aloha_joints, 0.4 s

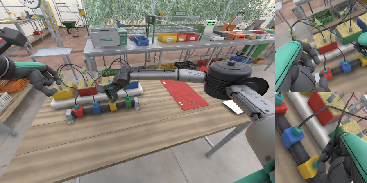R joints 91 32 -97 93 64 -50 42, 560 -11 941, -1 2 -100, 87 50 0, 0, tips 16 38 106, 19 54 107, 7 45 63, -10 43 56, -22 42 51. L joints 107 70 -89 122 79 -63 64, 482 163 1113, 1 -34 -94, -100 -1 -1, 18, tips 17 -24 107, 17 -69 108, 6 -44 74, -10 -40 66, -21 -39 59. Torso joints 286. Base. Head -16 35. Camera 121 -24 1351, 74 -23 -64, -28 -96 2
[1.870, 1.216, -1.545, 2.133, 1.378, -1.094, 1.123, 0.18, 0.017, -0.024, 0.107, 0.017, -0.069, 0.108, 0.006, -0.044, 0.074, -0.010, -0.040, 0.066, -0.021, -0.039, 0.059, 1.594, 0.555, -1.696, 1.615, 1.112, -0.877, 0.728, 0.00, 0.016, 0.038, 0.106, 0.019, 0.054, 0.107, 0.007, 0.045, 0.063, -0.010, 0.043, 0.056, -0.022, 0.042, 0.051, 0.286, 0.000, 0.000, 0.000, -0.283, 0.612]

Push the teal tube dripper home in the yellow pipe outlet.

[1.869, 1.214, -1.546, 2.130, 1.377, -1.094, 1.123, 0.19, 0.017, -0.024, 0.107, 0.016, -0.069, 0.108, 0.006, -0.044, 0.074, -0.010, -0.040, 0.065, -0.021, -0.039, 0.059, 1.593, 0.555, -1.698, 1.611, 1.113, -0.877, 0.725, 0.15, 0.017, 0.025, 0.107, 0.017, 0.068, 0.108, 0.007, 0.044, 0.071, -0.010, 0.041, 0.065, -0.022, 0.040, 0.056, 0.286, 0.000, 0.000, 0.000, -0.283, 0.612]
